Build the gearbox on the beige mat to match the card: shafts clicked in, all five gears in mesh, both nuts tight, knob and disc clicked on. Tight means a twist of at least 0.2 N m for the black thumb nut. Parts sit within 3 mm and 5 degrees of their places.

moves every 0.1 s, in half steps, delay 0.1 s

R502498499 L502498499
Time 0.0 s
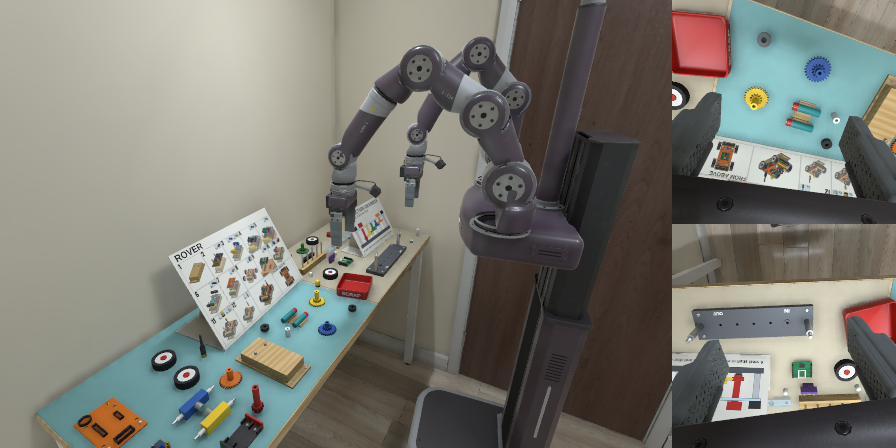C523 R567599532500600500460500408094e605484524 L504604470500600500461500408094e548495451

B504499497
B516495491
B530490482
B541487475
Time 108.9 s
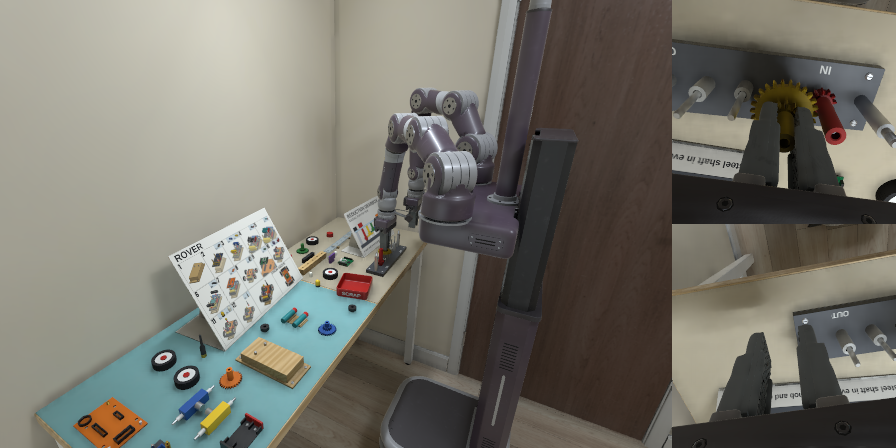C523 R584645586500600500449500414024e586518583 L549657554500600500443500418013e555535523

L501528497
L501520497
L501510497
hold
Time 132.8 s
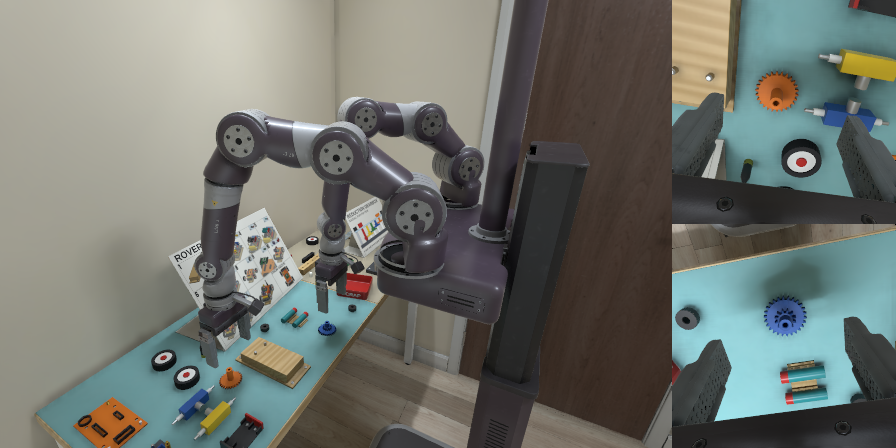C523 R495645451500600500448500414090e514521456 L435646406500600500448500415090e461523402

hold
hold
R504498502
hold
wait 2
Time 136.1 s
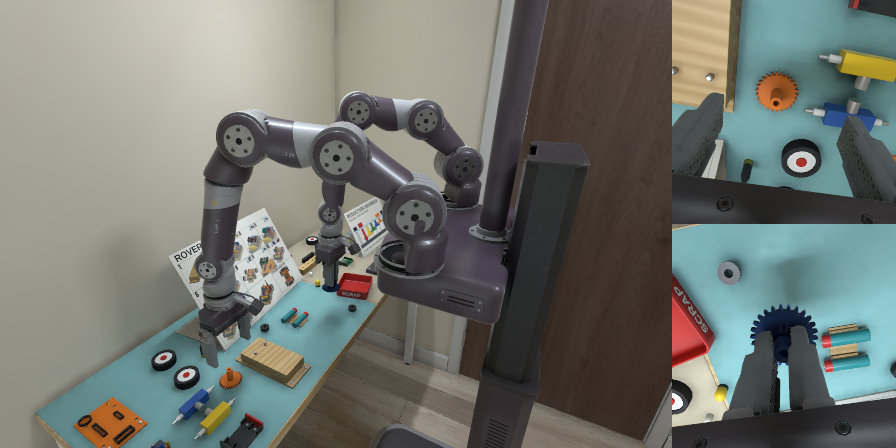C523 R496642477500600499448499414014e515518479 L435646406500600500448500415090e461523402

R538498607
R540498606
R544498608
R547500606
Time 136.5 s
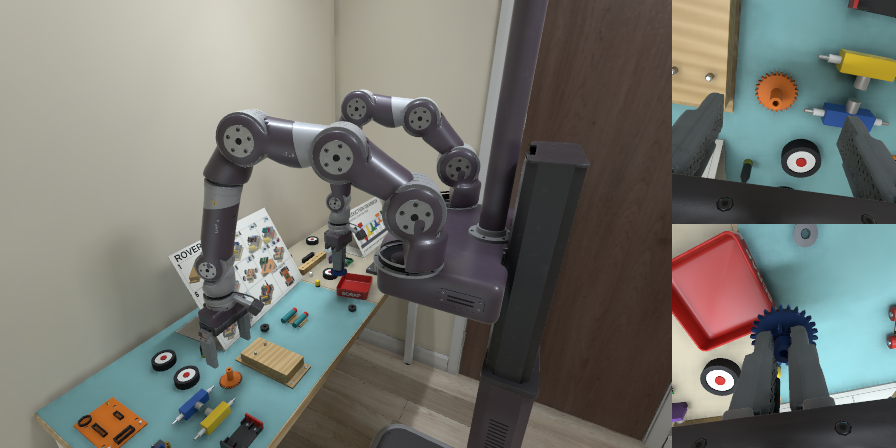C523 R502642497500600499448499414014e518517493 L435646406500600500448500415090e461523402

R550500604
R552500602
R555498600
R560498600
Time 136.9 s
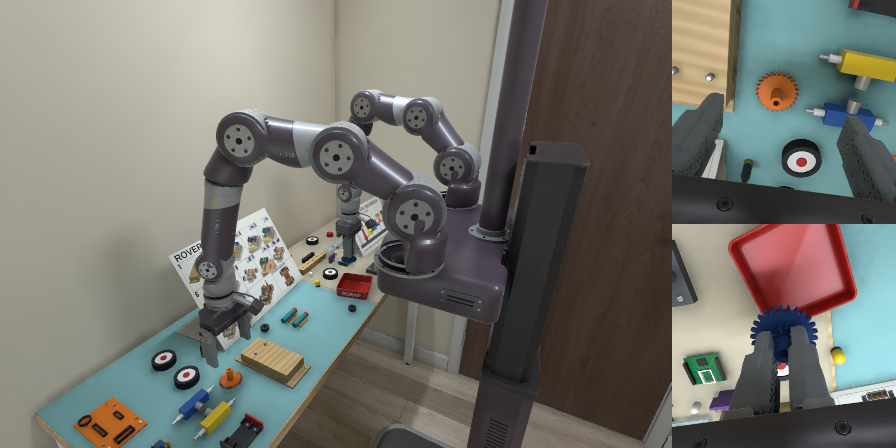C523 R512642520499600499448499414014e527518510 L435646406500600500448500415090e461523402

R562498596502502499500
R564500595
R566500591
R571498592
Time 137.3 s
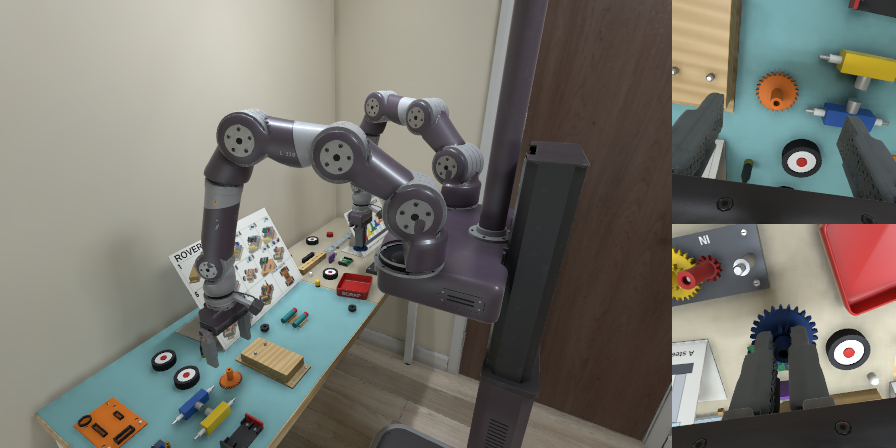C523 R524642540499600499448499415014e539519524 L435646406500600500448500415090e461523402

R573498591
R572500586
R576500584
R575500580
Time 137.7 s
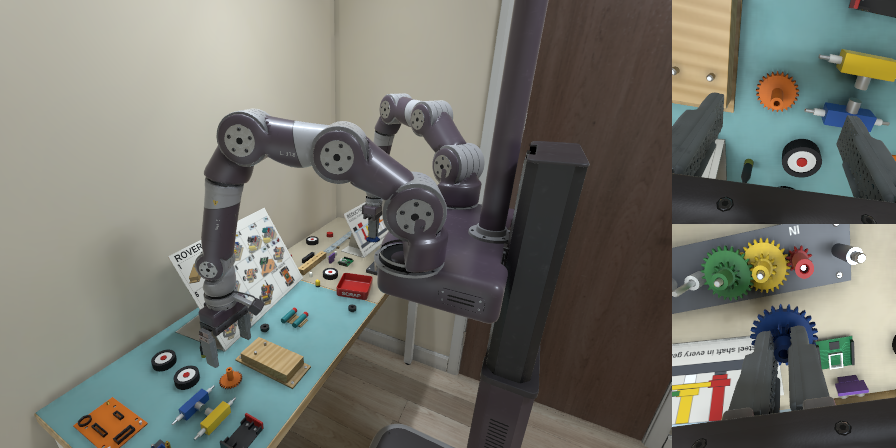C523 R539643560499600499448499415014e552522535 L435646406500600500448500415090e461523402

R561506562
R544510540
R523506520
R507500507
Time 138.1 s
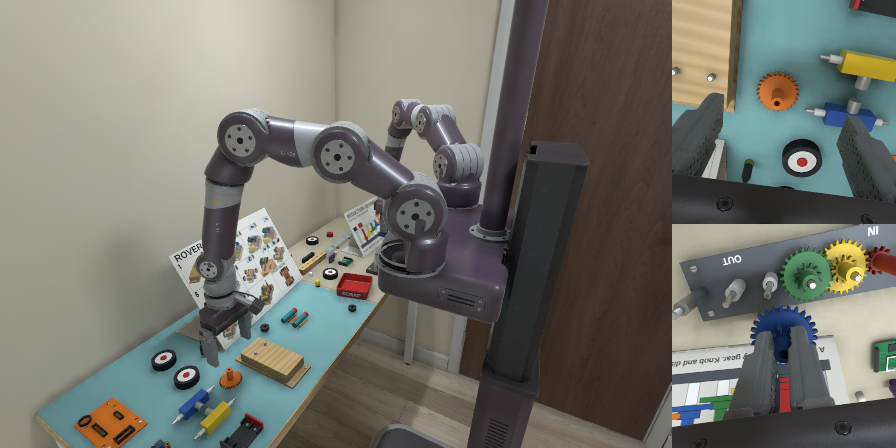C523 R553644574499600499447499415014e563527541 L435646406499600500448500415090e461523402

hold
hold
hold
hold
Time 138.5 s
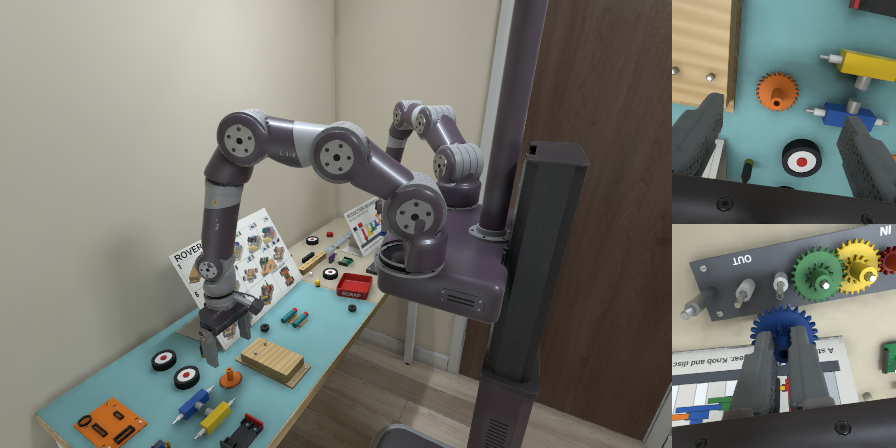C523 R553644575500600500448500415014e563527541 L435646406499600500448500415090e461523402

R501498497
hold
hold
R501498497
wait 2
R517502489500498500500
R530506480
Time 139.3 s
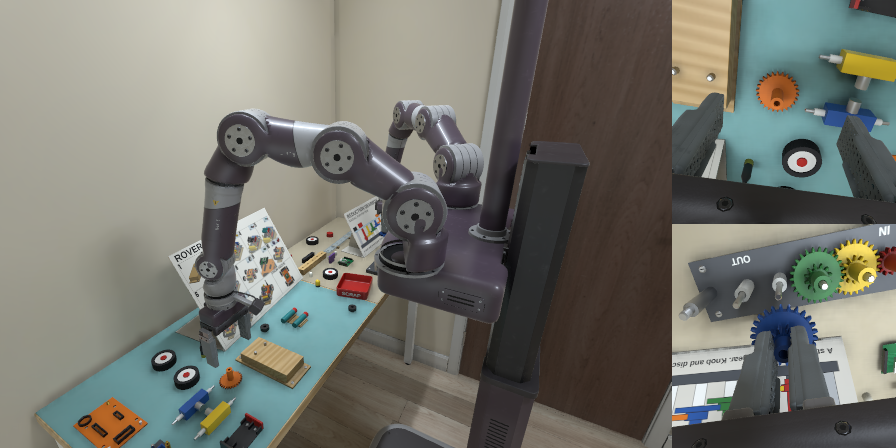C523 R553644574500600500448500415014e562527541 L435646406499600500448500415090e461523402

R530508480500498500500
R524510482500498500500
R514510488500498500500
R505508497
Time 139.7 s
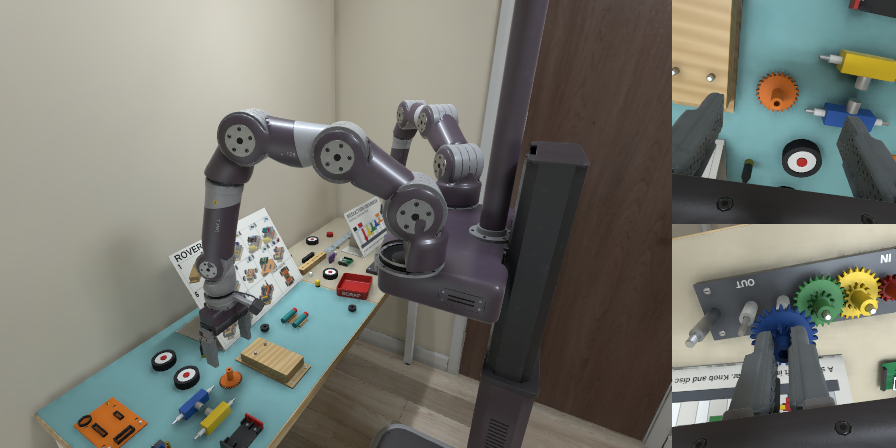C523 R558647571500600500449500414014e566527542 L435646406499600500448500415090e461523402

R502510499
R501508497
R501504497
hold
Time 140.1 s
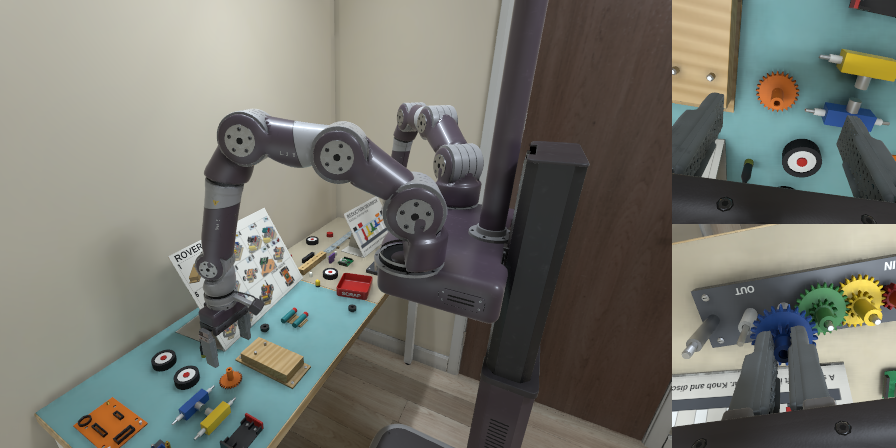C523 R559649570500600500449500414014e566529542 L435646406500600500448500415090e461523402

hold
hold
R502516499
R501534497
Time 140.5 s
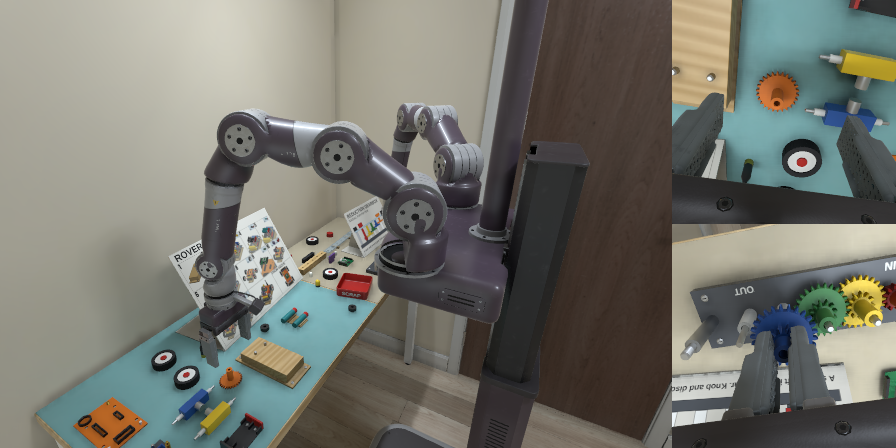C523 R559650570500600500449500414014e566529542 L435646406499600500448500415090e461523402

R501534497
R502522499
R502516499
R501512497
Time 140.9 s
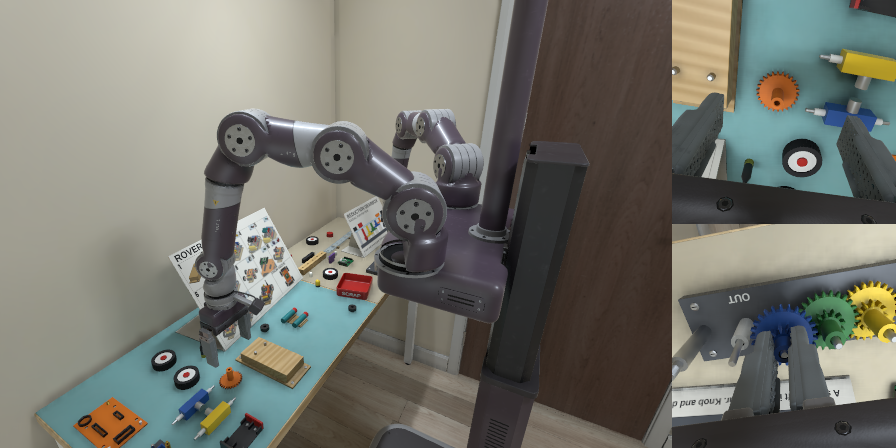C523 R559656570500600500449500414014e565535544 L435646406499600500448500415090e461523402

R501506497
hold
hold
R502498499500500500514 L493518507500500500460
R502498499500500500509 L483538514500500500460
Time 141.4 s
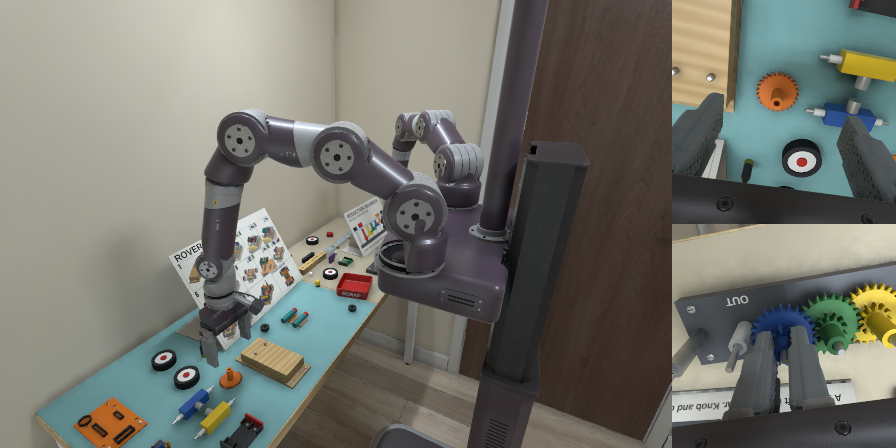C523 R559658570500600500449500414014e565537544 L435646406499600500448500415090e461523402

L480552516500500500460
R501494497 L483558514500500500475
R501480497 L493564507
R502466499 L498564501
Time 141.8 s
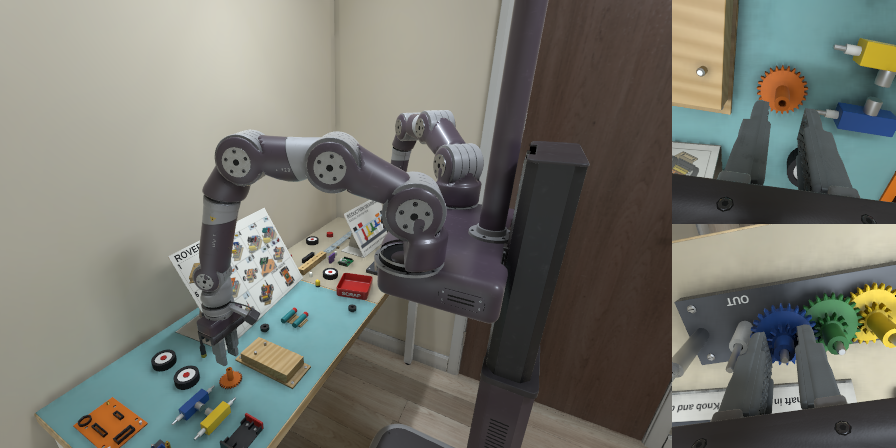C523 R559658570500600500449500414023e565536544 L431656410500600500448500415025e457534405

R502464499 L501554497
R502470496 L501540497
R501482497 L502520499
L500504500501500502500
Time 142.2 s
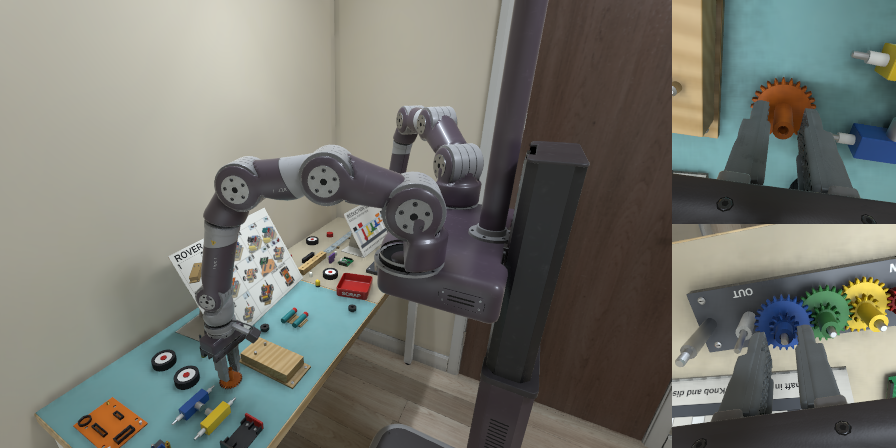C523 R559651570500600500449500414023e566530543 L431669410500600500448500415025e456546406

L500498500
L502498499501500502475
R502498499
L501498497500500500500
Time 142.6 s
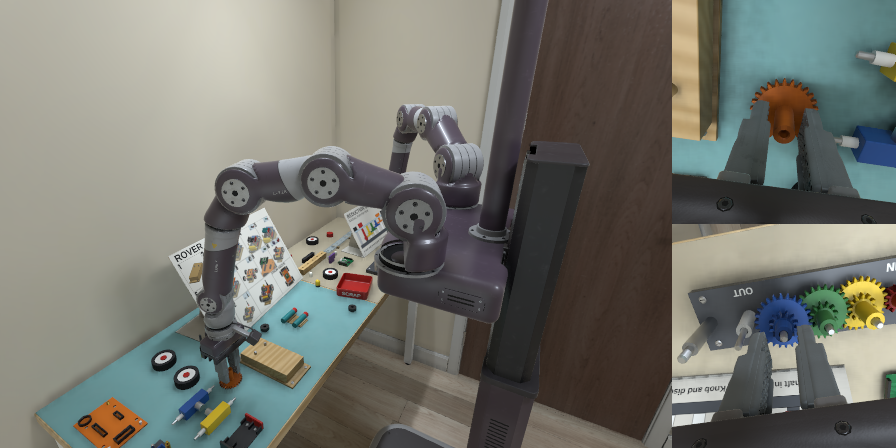C523 R559650570500600500449500414023e566530542 L431669410500600500448500415020e456546406

hold
hold
hold
R496484476 L502474499
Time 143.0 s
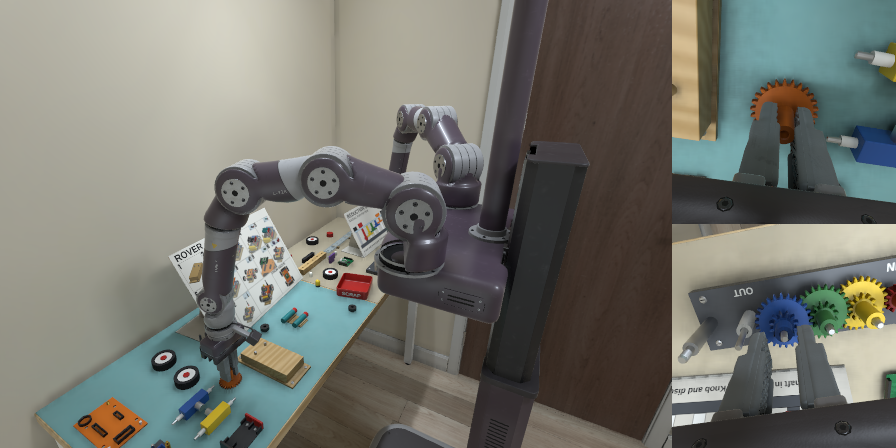C523 R559650570500600500449500414023e566530542 L430669410500600500448500415013e456546405

R488474450 L502448499
R482476423 L502436496
R477486402 L502436496
R474490397 L501434497
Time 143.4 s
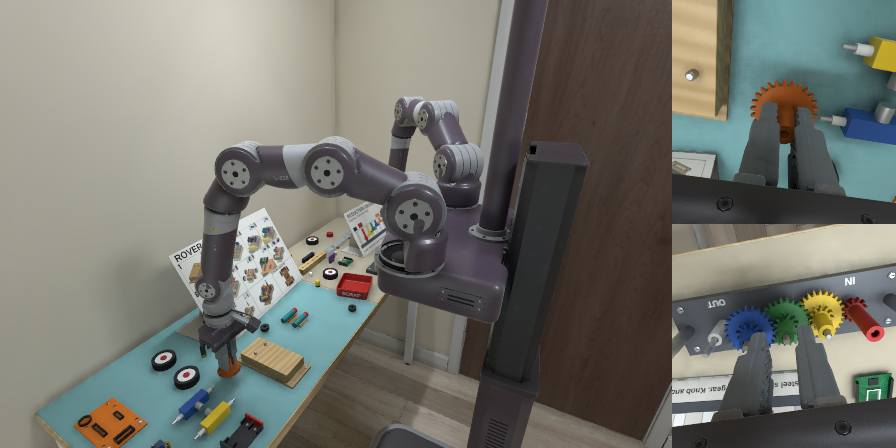C523 R556646558500600500449500414023e563524539 L431659410499600500448500415013e457538405

R473492392498502501500 L500432500
R475492394 L502440499
R478492399 L502452499
R481492419 L502472499
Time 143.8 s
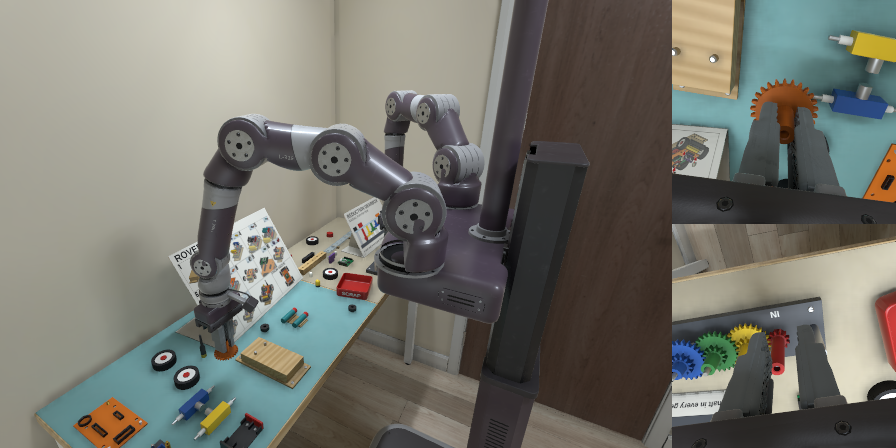C523 R550645535500600500448500414023e555519531 L431646410499600500448500415013e460526405

R486494440
R494498466
R499500488e525506444 L500498500
Re530506448
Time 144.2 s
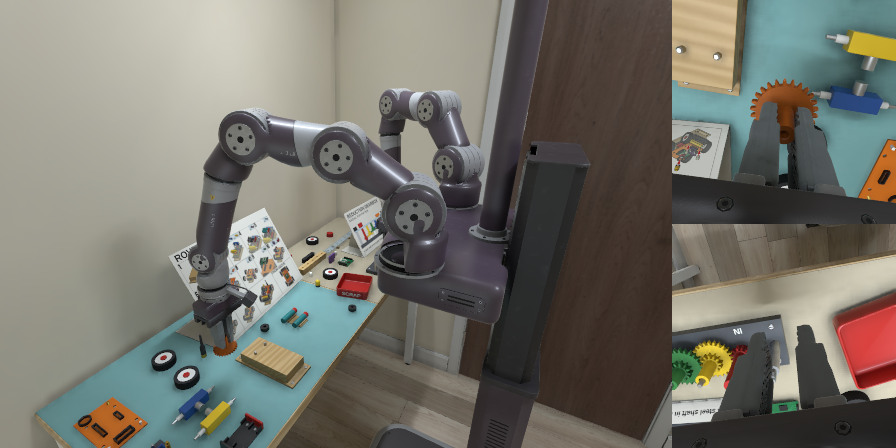C523 R547644525500600500448500414023e549518524 L431643410500600500448500415013e461523404

R503500498500500500500
hold
hold
hold
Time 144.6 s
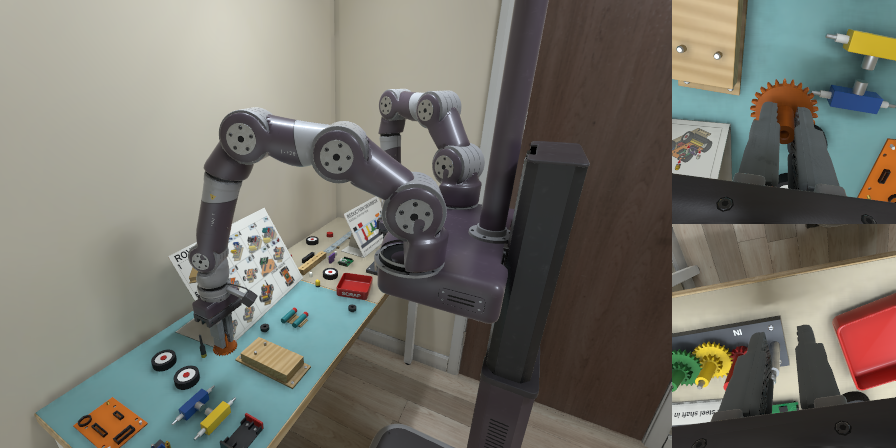C523 R547644525500600500448500414023e549518524 L431643410500600500448500415013e461523404

B500495500
B501486500
B502476500
R506502508 B503467500
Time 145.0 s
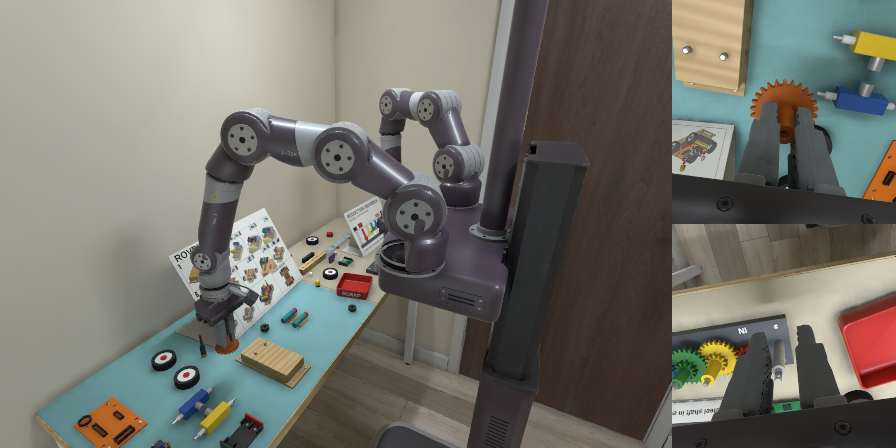C523 R549644527500600501448501414023e550518526 L432644412500600501448501415013e462523407

L506496506 B504457500
B504450500
B504443500
B505439500
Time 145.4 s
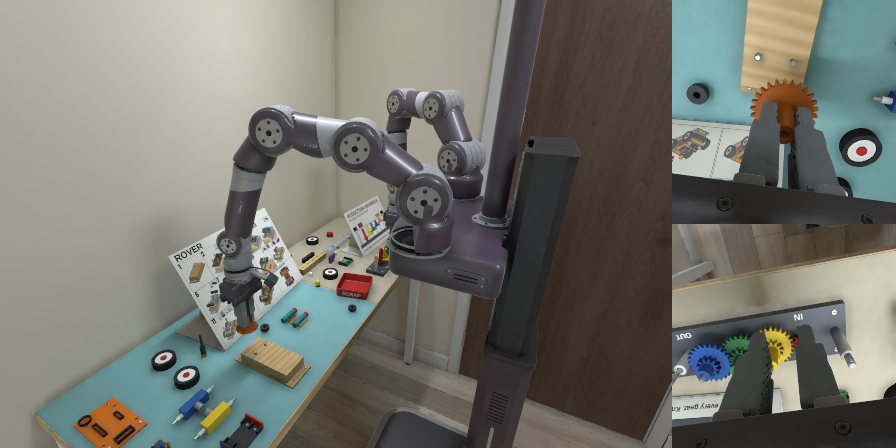C523 R558644546500600500448500414023e558518542 L441643431500600500448500415013e470523423

B506435500
B505433500
B505431500
B506433500
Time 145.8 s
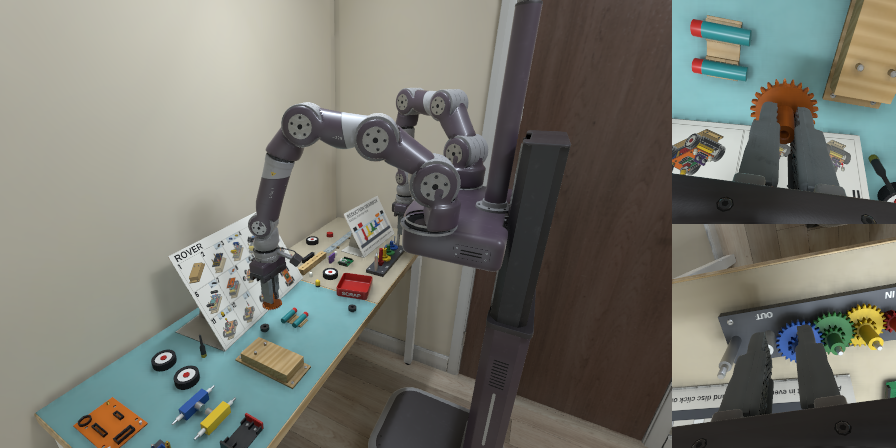C523 R570644571500600500448500414023e570518567 L454644456500600500448500415013e483523447

B506436500
B505440501
B504445501
B504451500
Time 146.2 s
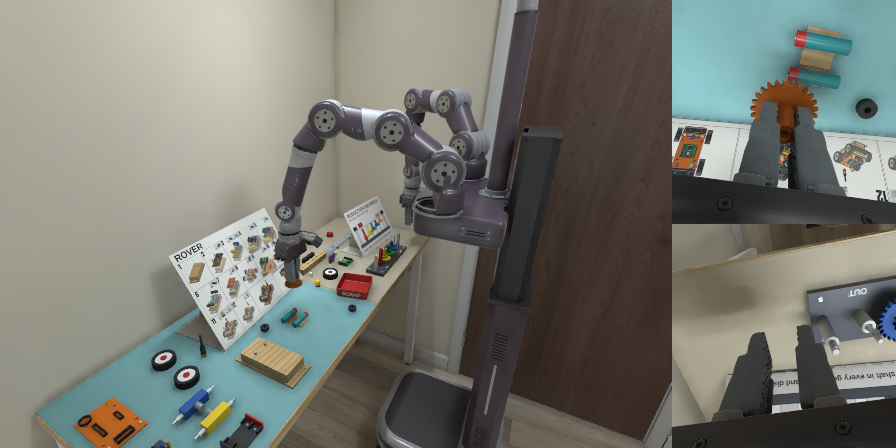C523 R583645596500600500448500414023e583518592 L466643481500600500448500415013e495523472

B503459500
B502467500
B502477500
B501488500
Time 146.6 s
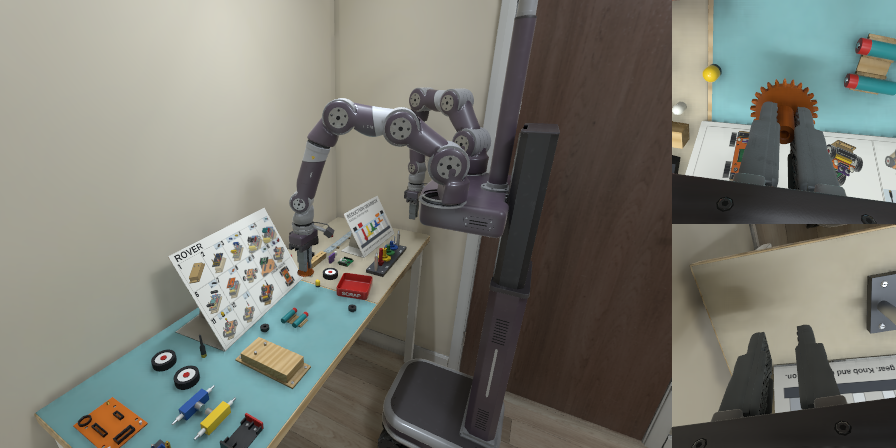C523 R591645611500600500448500414023e591518608 L474643496499600500448500415013e504523489

hold
hold
hold
hold
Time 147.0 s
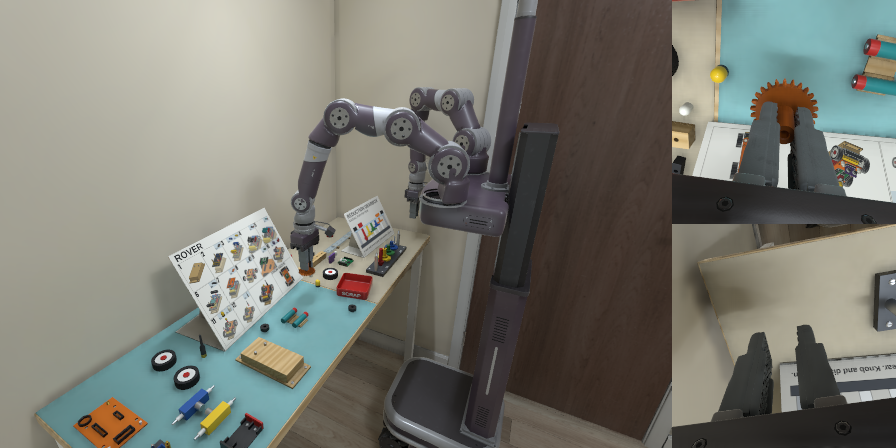C523 R591644612500600500449500414023e592518611 L474643497500600501448500414013e505523491

hold
hold
hold
hold
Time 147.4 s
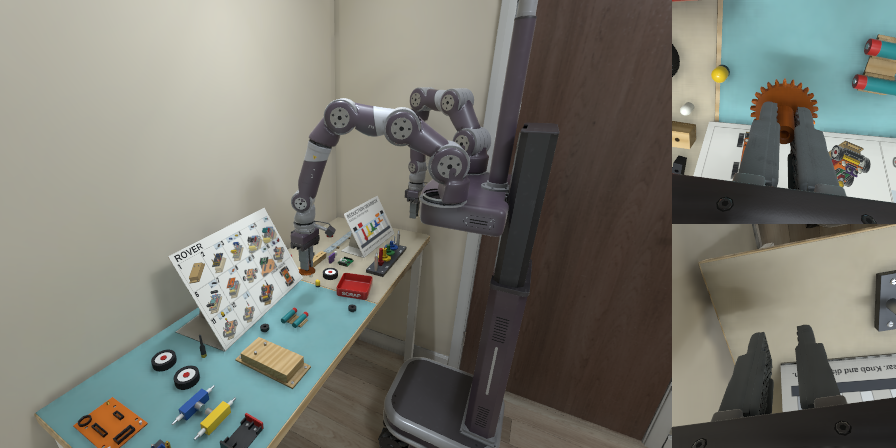C523 R591644612500600500448500414023e592518611 L475643497500600500448500415013e505523492

L523498520
L546498544
L564498563
L572498572
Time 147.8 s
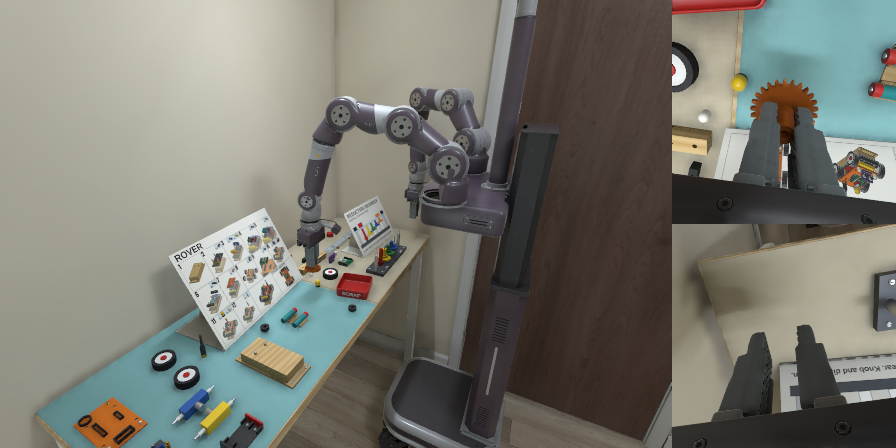C523 R591644612500600500449500414023e592518611 L481643503499600500448500414013e507522495

L577498576
L577498576
L576498577
L577498576
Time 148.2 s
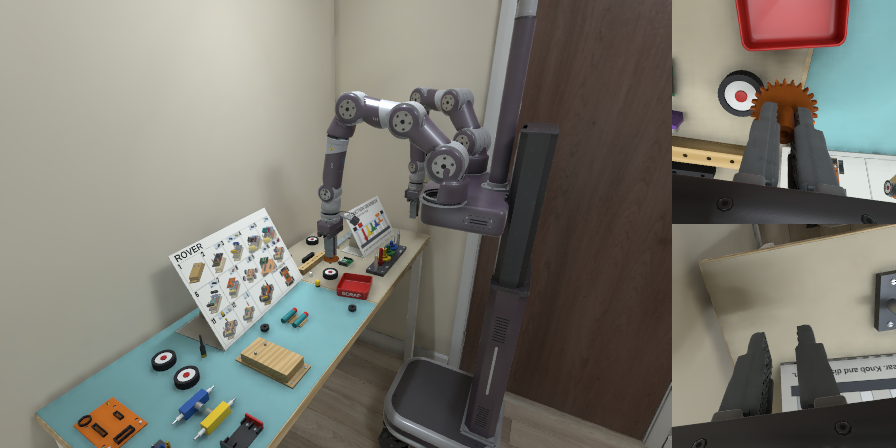C523 R591644612500600500449500414023e592518611 L497643520499600500448499415013e514519509

L577498576
L576498577
L577498576
L577498576
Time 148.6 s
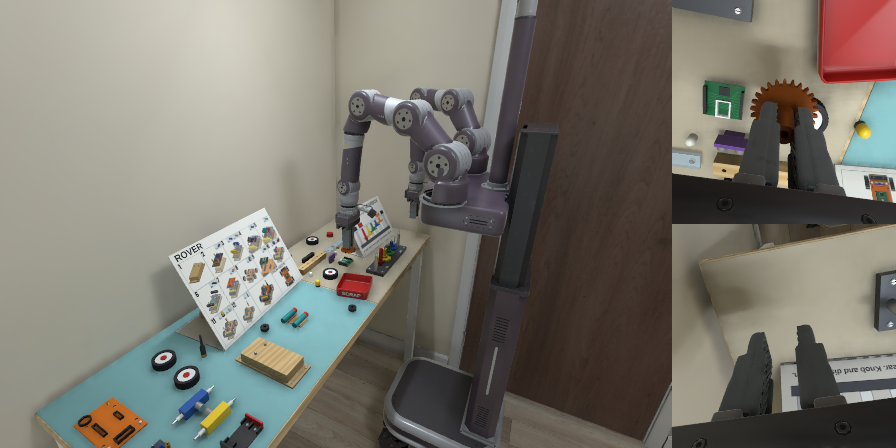C523 R591644612500600500448500414023e592518611 L515643539499600500448500414013e528518527

L576498577
L576498577
L576500577
L576500577
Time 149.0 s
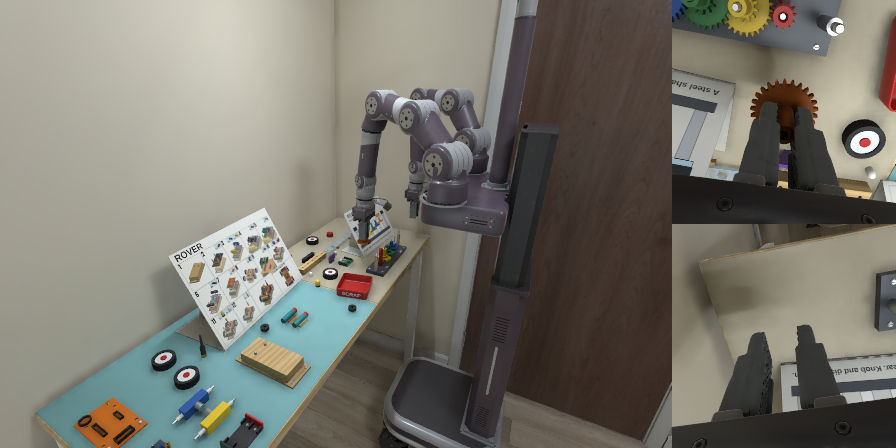C523 R591644612500600500448500414023e592518611 L529643554499600500448500414013e539518536

L576498577
L577498576
L577498576
L573498574
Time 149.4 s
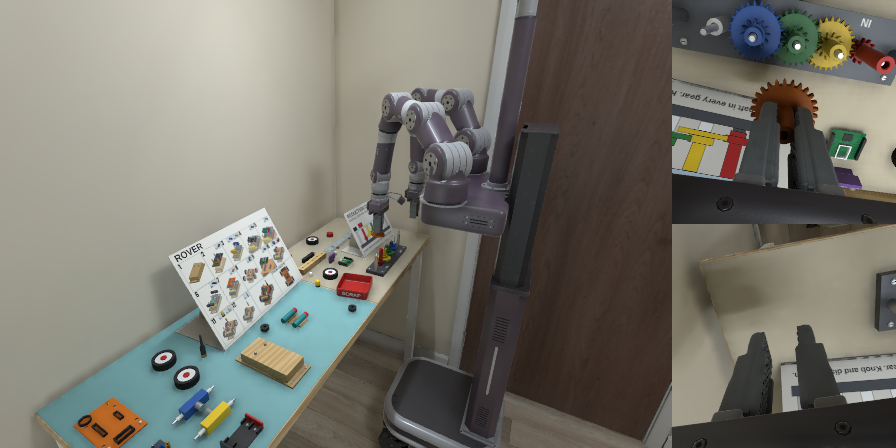C523 R591644612500600500448500414023e592518611 L546643571499600500448500415013e553521545

L558504558
L538510539
L519508518
L506500506
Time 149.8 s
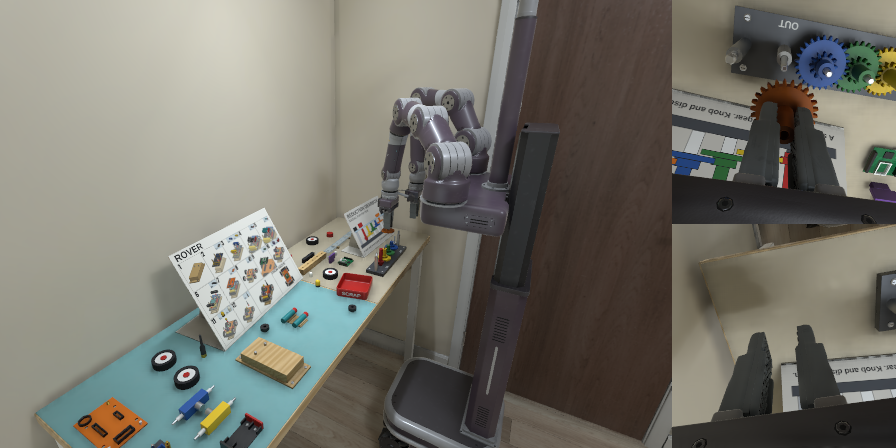C523 R591645612500600500448500414023e592518611 L557645582500600500448500415013e563525550

L499498498500500500500
L499498498
hold
L503498498
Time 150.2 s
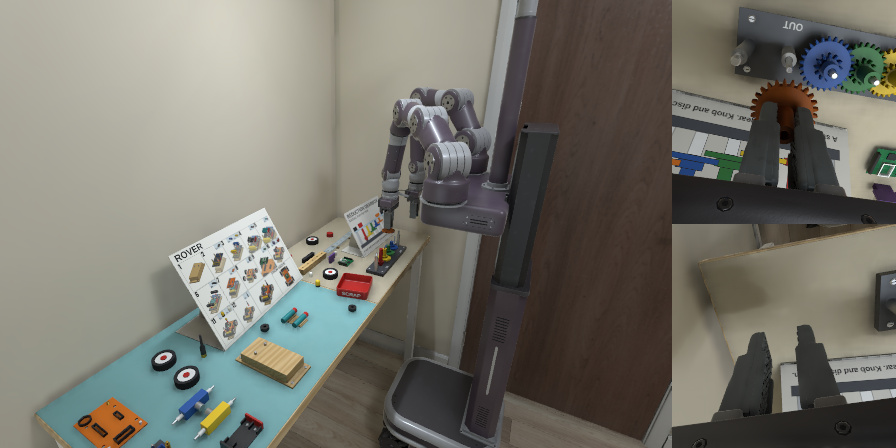C523 R591644612500600500448500414023e592518611 L557645583500600500448500415013e563526550

L517502489
L528508481500498500500
L532510479500496500500
L528510481500496500500
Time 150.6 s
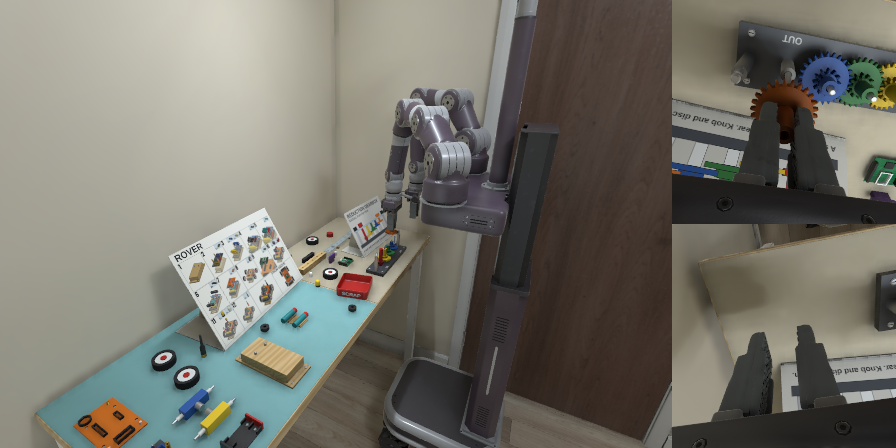C523 R591645612500600500448500414023e592518611 L561646581500600500449500414013e565526550

L515510490
L504510495
L501510497
L501510497
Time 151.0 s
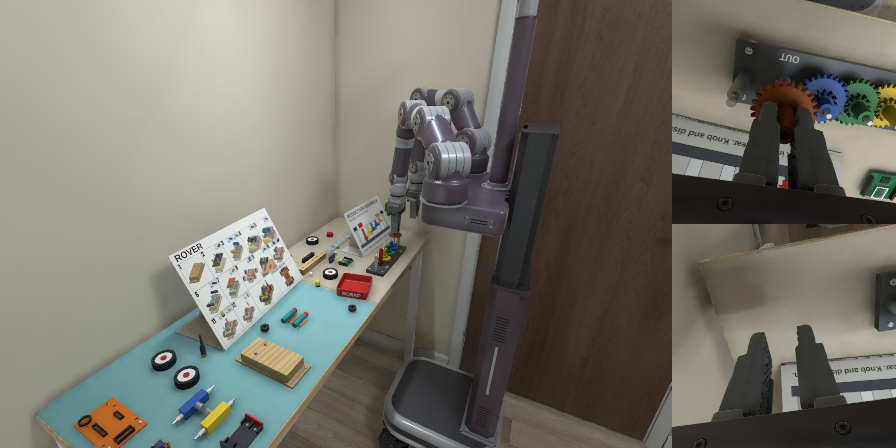C523 R591644612500600500448500414023e592518611 L564649579500600500450500413013e568527551

hold
hold
hold
hold
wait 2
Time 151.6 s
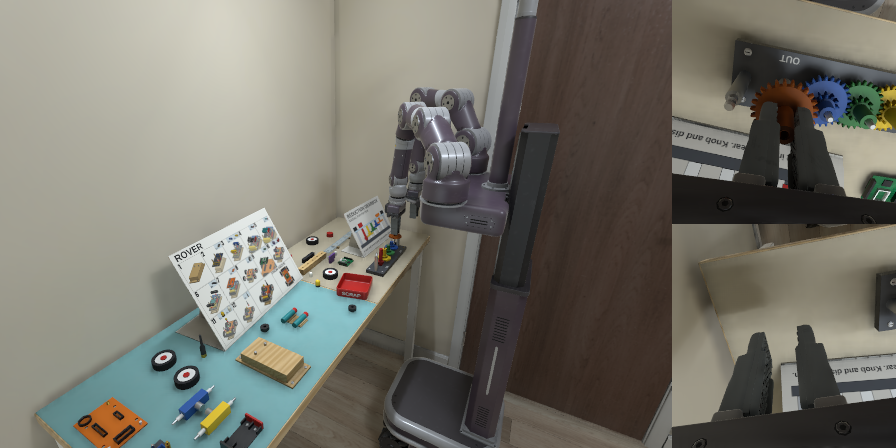C523 R591644612500600500448500414023e592518611 L564650579500600500450500413013e568528551

hold
L499512496
L499526496
L499526496
L501516497
